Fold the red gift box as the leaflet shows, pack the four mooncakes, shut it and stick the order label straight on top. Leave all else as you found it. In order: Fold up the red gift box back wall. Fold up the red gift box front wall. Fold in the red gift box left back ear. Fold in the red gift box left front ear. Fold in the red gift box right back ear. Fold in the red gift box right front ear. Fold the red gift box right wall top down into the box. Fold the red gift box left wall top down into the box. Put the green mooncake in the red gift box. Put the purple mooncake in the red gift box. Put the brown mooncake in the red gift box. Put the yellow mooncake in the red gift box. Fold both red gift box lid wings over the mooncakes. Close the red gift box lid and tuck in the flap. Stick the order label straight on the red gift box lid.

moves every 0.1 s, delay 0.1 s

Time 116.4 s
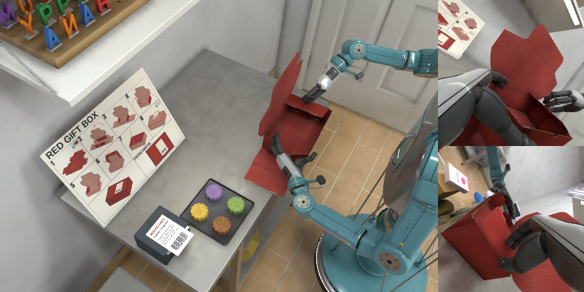C553 R580754499447585502452472417029t515525624i521569626m504569625e684732518 L564761452543508590588520456096t515522618i522384618m504384619e615747352

R495520499509503511500 L500509499498500494500
R494525500510504512500i500501500 L500510499498500493500
R495523502508503508500 L500509499
R495520504506502503500i500499499
R496518504505501500500i500498499
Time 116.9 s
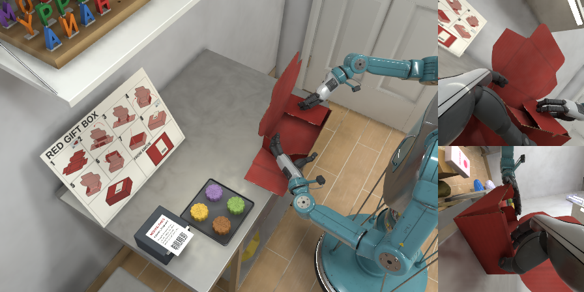C553 R577764500436575515452476416030t515525624i521572626m504569625e688736512 L564761451543507590588517456096t515522618i522384618m507383619e615747352

R497518504505500498500i500497499 Lm490502501
R498519504505500497500i500495500
R499517504504500497500i501493500m500499500 Lm489503501
Ri501495500m500499500
Rt501506499i501494499m500497499 Lm488504500
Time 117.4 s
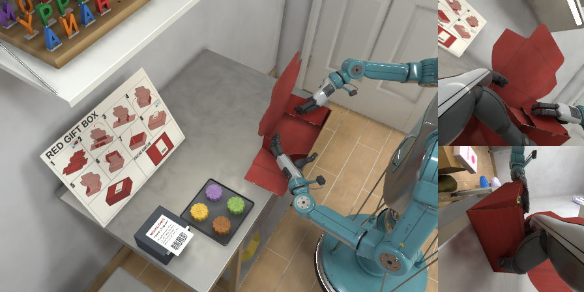C553 R576768500436574519452480415033t515525624i520575626m504570625e687736512 L564761451544507590588517456096t516522617i522384618m507382619e615747352

Rt501511498i500491498m501496499 Lm488504500
R501511505t502516496i500487497m501494498 Lm487504500
R501511505t503524492i500481496m501490497 L499508500498499495500
R501511505t504531488i500475494m501486496
R501511506t504530488 Lm488504501
R501511506i501475493m501486495 Lm488504501
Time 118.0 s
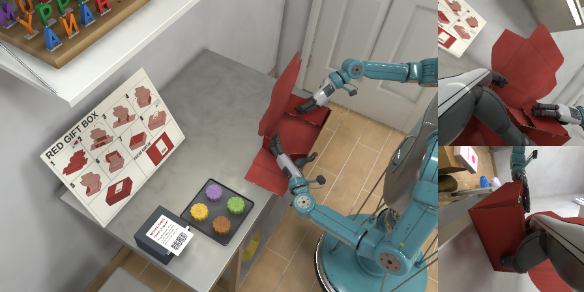C553 R576768501436574519452480414028t514530623i520575625m504571625e687736512 L564761451543507590588518456096t516522617i522384618m505384619e615747352

R501511507t504529488i501476494m501487496
R501511508 Lm488503500
R501511508
R501511509 Lm487503500
hold
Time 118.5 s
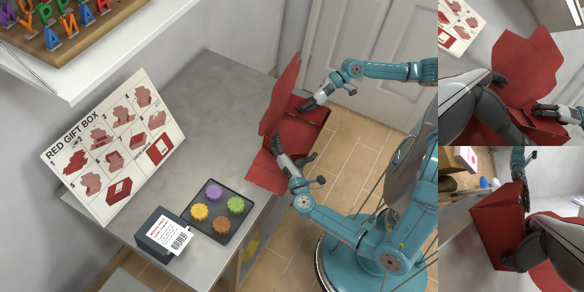C553 R576768501435574518452480414027t515531623i520575625m504571625e687736512 L564761451543507590588518456096t515522618i522384618m504384619e615747352

R501512510
hold
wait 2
R501512510
hold
hold
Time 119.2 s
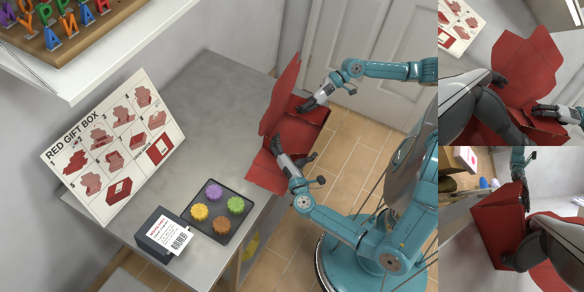C553 R576768501435574518453479414027t515533623i520576626m504573626e687736512 L564761451543507590588518456096t515522618i522384618m504384619e615747352

R501511510 Lm489503500
hold
hold
R502512509 L500510499
hold
hold
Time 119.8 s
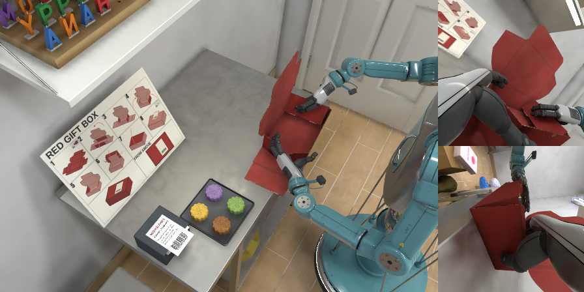C553 R576768502435574518453479414027t515533623i521576626m504573626e687736513 L564761451543507590588518456096t515522618i522384618m504383619e615747352

Lm489504501
R501511508t503520492i500480496m500489497
R501508506502501497500t501507498i500493499m500496499 L500508500498500495500
R500505504501501498500t500499500i500501500m500501500 L500505500498500496500
R499502502500500499500t500499500 L500503500499500496500
R499499499500500500500t500498500i501500500m500501500 L501502500499500497500
Ri500499500 L500502500
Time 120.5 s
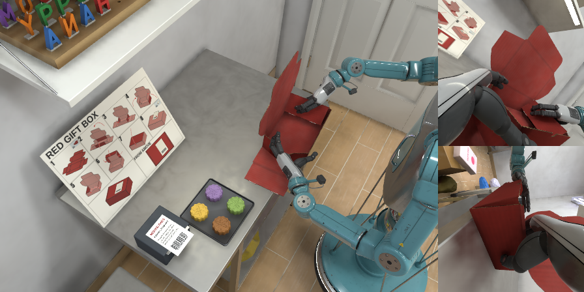C553 R577768502435574517453479414032t514531623i520580626m504575626e688736513 L564760451544507590588519456096t516522618i522384618m500384620e615747352

Ri500499500 L498502501
L497502501m496503500
L497503501m498502500
Rt501497501i501499500m500499500 L498503501m499500500
Rt501501500i501496499m500497499 Lm499499500
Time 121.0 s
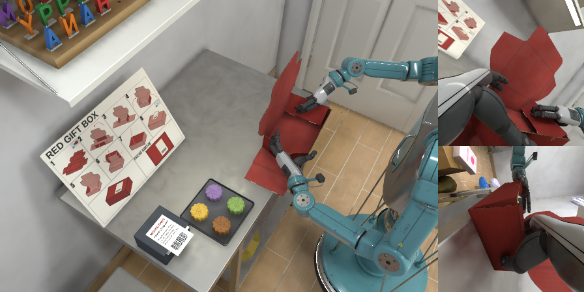C553 R576767502435574518453479414033t514529623i520580626m504575626e688736513 L563759452544507590588518456096t515522618i522384618m498387620e614747351

Rt501504499i501494499m500496499 Lm499498500
Rt500494501i500492500m500498500 L499503500500500498500m500498499
Rt500492501i500492500m500499500 Lm498498499
Rt500491501i500492500 Lm499498499
Rt500496500 Lm499499500
